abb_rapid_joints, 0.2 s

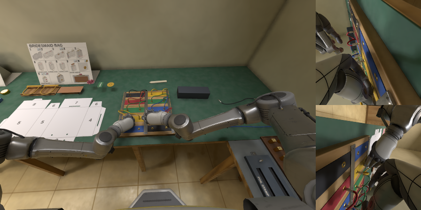R joints 59 45 -100 116 -32 -41 32, 551 15 82, 87 13 -48, -15 99 0, 20, tips 16 25 122, 17 76 124, 6 47 80, -11 44 71. L joints 42 57 -94 117 -39 -56 39, 556 170 32, 83 29 -48, -33 94 0, 0, tips 18 -43 123, 19 -57 124, 7 -48 70, -11 -45 62. Torso joints 733. Base. Head -2 49. Camera 131 -3 629, 66 -3 -75, -4 -100 0
T_ROB_R: MoveAbsJ [58.9,45.0,-100.2,116.3,-31.6,-40.9,31.6], vmax, fine, tool0;
T_ROB_R: g_MoveTo 19.7;
T_ROB_R: Set_thumb [15.5,25.2,122.1];
T_ROB_R: Set_index [17.2,75.7,123.7];
T_ROB_R: Set_middle [6.2,46.5,79.7];
T_ROB_R: Set_ring [-10.7,43.7,71.1];
T_ROB_L: MoveAbsJ [41.9,57.2,-94.2,117.5,-39.2,-56.1,38.6], vmax, fine, tool0;
T_ROB_L: g_MoveTo 0.0;
T_ROB_L: Set_thumb [18.3,-43.0,123.0];
T_ROB_L: Set_index [19.5,-57.5,123.7];
T_ROB_L: Set_middle [7.0,-48.1,69.8];
T_ROB_L: Set_ring [-10.7,-45.4,62.4];
Set_torso [733.2];
Set_base [0.0,0.0,0.0];
Set_head [-2.3,48.6];

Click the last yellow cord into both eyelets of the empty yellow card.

T_ROB_R: MoveAbsJ [59.0,45.1,-100.2,116.4,-31.5,-40.9,31.6], vmax, fine, tool0;
T_ROB_R: Set_thumb [15.9,25.0,122.2];
T_ROB_R: Set_index [17.4,75.2,123.6];
T_ROB_R: Set_middle [6.2,46.6,79.9];
T_ROB_R: Set_ring [-10.6,43.7,71.2];
T_ROB_L: MoveAbsJ [42.1,57.3,-94.2,117.7,-38.5,-56.0,38.3], vmax, fine, tool0;
T_ROB_L: Set_thumb [18.3,-42.0,123.0];
T_ROB_L: Set_index [19.5,-58.5,123.7];
T_ROB_L: Set_middle [6.8,-48.3,70.5];
T_ROB_L: Set_ring [-10.7,-45.4,62.3];
Set_base [-0.1,0.0,0.0];
